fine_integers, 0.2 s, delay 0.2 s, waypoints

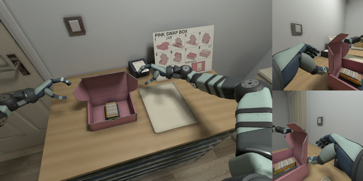R 595 -174 176, -12 86 -50, 83 36 43, 52, tips 12 7 104, 18 71 105, 3 71 106, -10 72 102. L 597 187 180, -11 -86 -50, -82 36 -43, 53, tips 12 -6 104, 18 -72 106, 3 -71 105, -11 -72 102. Base. Head -14 49. Camera 132 -19 636, 64 -16 -75, -25 -97 0
59469,-17364,17630,-10275,-20794,-11122,5152,1234,699,10425,1761,7147,10537,337,7076,10560,-1013,7164,10196,59674,18723,18048,10257,-20898,11132,5304,1236,-591,10382,1789,-7201,10574,298,-7110,10510,-1068,-7152,10207,0,0,0,-2500,8503

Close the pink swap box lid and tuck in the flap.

60462,-16348,17984,-10021,-21293,-11581,5172,1242,675,10433,1744,7170,10511,342,7116,10562,-1009,7230,10180,60282,17602,18417,9980,-21470,11714,5285,1240,-537,10364,1865,-7226,10632,303,-7126,10504,-1080,-7218,10192,-7,23,4,-2486,8502
